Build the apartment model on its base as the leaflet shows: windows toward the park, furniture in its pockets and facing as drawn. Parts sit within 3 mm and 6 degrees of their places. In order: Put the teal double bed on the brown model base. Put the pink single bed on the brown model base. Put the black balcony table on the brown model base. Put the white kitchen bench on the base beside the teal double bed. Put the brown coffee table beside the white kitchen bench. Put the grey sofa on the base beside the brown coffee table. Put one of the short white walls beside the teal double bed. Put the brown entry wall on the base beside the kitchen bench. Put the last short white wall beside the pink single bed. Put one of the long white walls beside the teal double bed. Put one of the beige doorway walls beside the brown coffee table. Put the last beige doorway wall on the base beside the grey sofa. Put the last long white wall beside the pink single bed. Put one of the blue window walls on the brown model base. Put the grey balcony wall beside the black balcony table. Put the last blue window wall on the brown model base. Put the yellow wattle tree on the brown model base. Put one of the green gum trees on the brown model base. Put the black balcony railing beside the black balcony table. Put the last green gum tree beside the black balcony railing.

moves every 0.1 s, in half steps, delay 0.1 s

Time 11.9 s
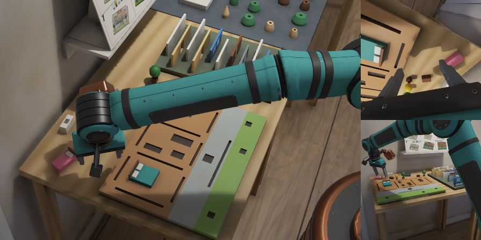C548 R461755441486594532409501458078

R407504520524438518500
R423506516518450516500
R446508511512464513500
R468508507508478509500
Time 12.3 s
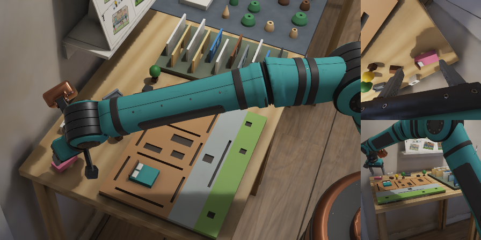C548 R448756444470589535425501434078

hold
hold
R502498501
hold
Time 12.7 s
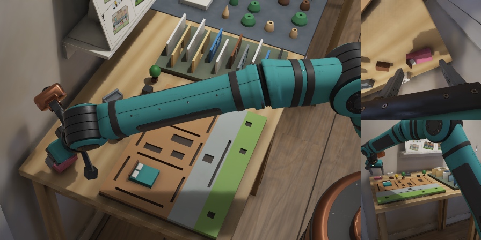C548 R445757444465587535430500429078

hold
hold
R500508503500496500500
R498520506500492500500
R496530507500488500500
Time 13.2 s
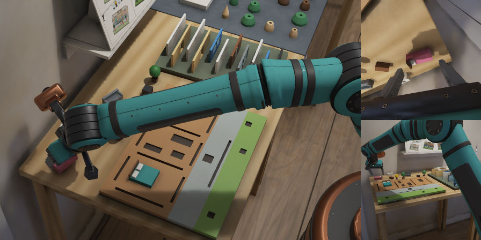C548 R445759445464587534432500427078

R496534507500486500500
R498530506
R500522503499494502500
hold
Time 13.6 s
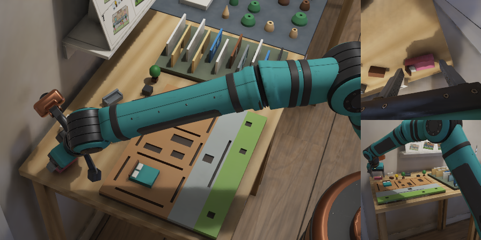C548 R444764445462587532436500423078

R502504501
hold
R502498501500500500460
R502498501500500500460
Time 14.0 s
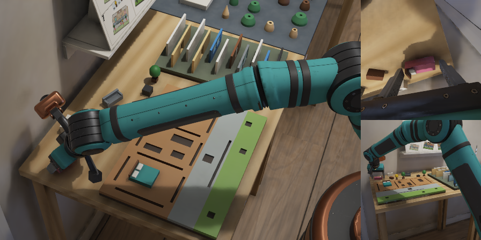C548 R444765445461587532436500423064

R502496501500500500460
R502498501500500500490
R502494501500500500490
R503484500500500500490
R503472500
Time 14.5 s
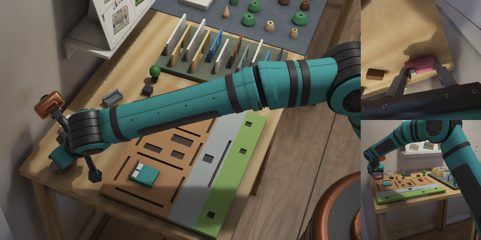C548 R444764445462587532436500423059

R503456500
R502448501
R503448503500498500500
R506458505500496500500
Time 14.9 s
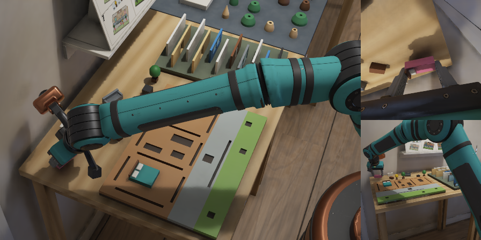C548 R444758445462587532436500423059

R507474504500496500500
hold
hold
R502498501
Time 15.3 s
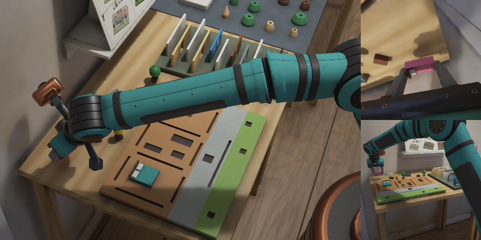C548 R445754446461587531438500422059

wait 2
R515486510500490500500
R531474519500478500500
R557464535499458502500
R579462546499442502500
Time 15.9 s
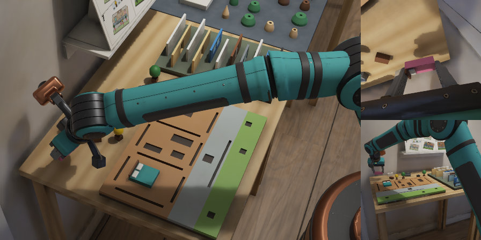C548 R448753448459587528444501417059

R592472555499432502500
R598480557500428500500
R598488557500428500500
R599490556500428500500
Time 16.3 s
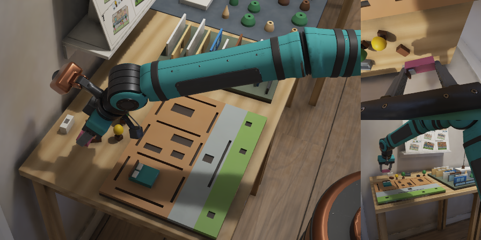C548 R463748456451587510480500402059

R601490557499428502500
R604490557500426500500
R607490560500424500500
R611490561500420500500
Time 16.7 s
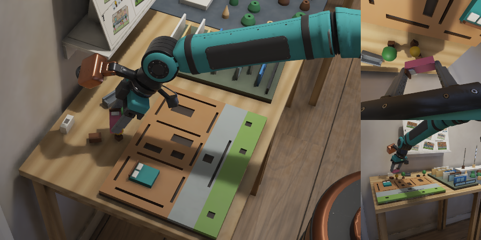C548 R479747466451586489522500402059

R617490563498418499500
R621490564498416499500
R621492564500416497500
R620498566500416497500
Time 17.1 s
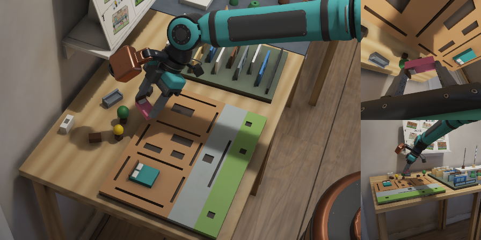C548 R499746477461586468564501423059

R611510561500424497500
R588534548500440497500
R561552531500460497500
R532558514500478497500
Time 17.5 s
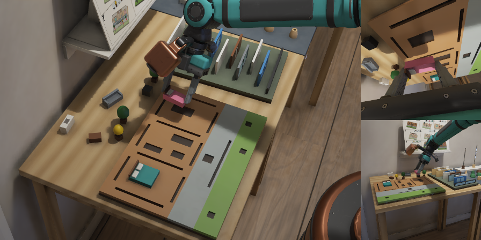C548 R516749487476586455589501455059

R516550506
R506530500501496498500
hold
hold
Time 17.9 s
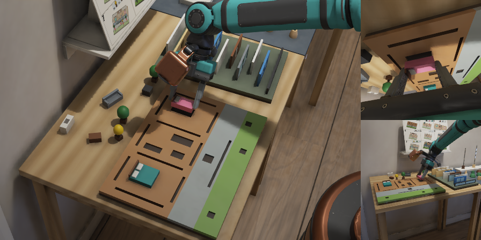C548 R519757489481586453592500461059

hold
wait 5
R500502497
R501506496
R501512496
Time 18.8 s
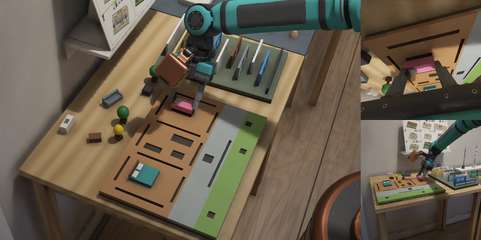C548 R518758488481587454592500462059

R501514496
R501514498
R501514498
hold
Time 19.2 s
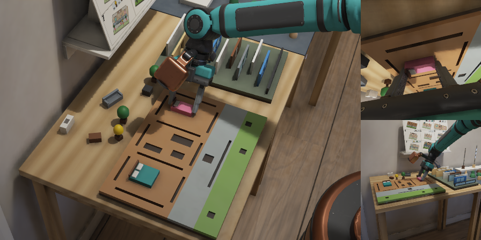C548 R518760488481587454592500461059

R501504498
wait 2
R501500498503500500514
R501500498503500500513
hold
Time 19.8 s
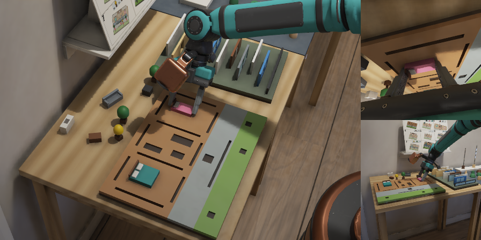C548 R518761488481587454592500462073

hold
R501484498
R501464498
R492450506504500498500
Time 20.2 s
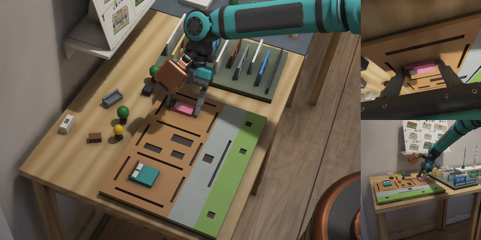C548 R518760488481587454592500461072

R473448522515498495500
R451462539528498489470
R433480554537496484500
R427496561541496483500
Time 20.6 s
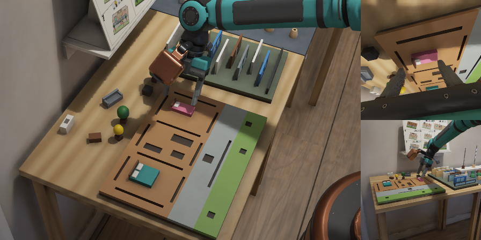C548 R512753494486593466593500463051

R423504563544496482500
R424508564546496484500
R426512563546494484500
R439520550537496487500
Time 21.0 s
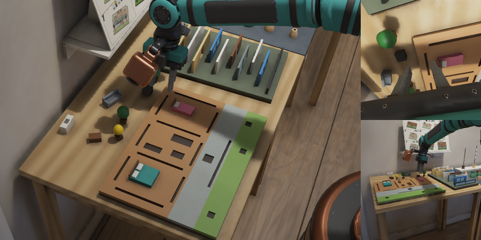C548 R498754505497599490594500465042

R464532530
R485532511
R500520503
hold
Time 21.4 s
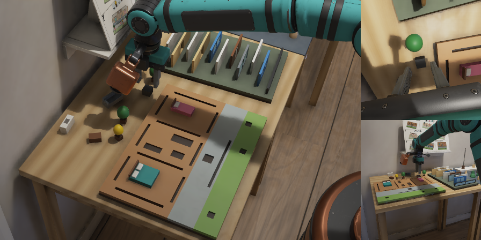C548 R494759509500600499594500466042

hold
hold
hold
R501512498500504500500
R501526498502508501500
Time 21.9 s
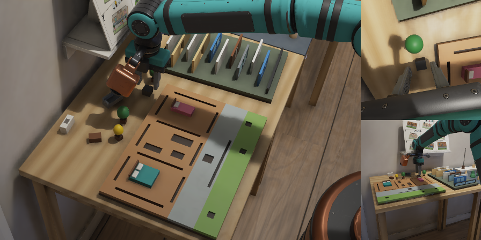C548 R494760509500600500594500466042

R501534498
R503530497500506500500
R503518497
hold
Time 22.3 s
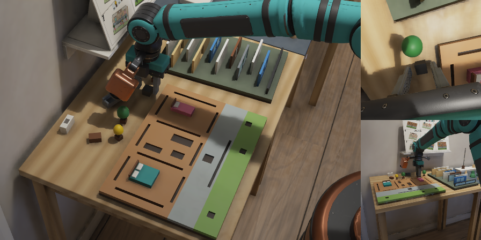C548 R494765509500600500593500462042

hold
R501496498502500501460
R501496498502500501460
R501496498500500500466
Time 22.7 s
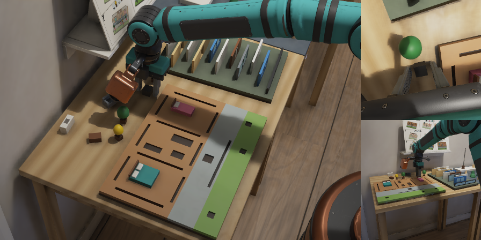C548 R494766509500600500592500462024

hold
R501496498
R501486498
R505472497
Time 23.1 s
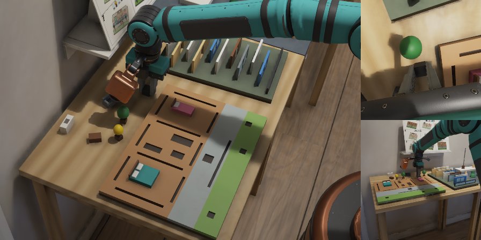C548 R494766509500600500592500462023

R511458493
R518450491
R519454490
R518464489
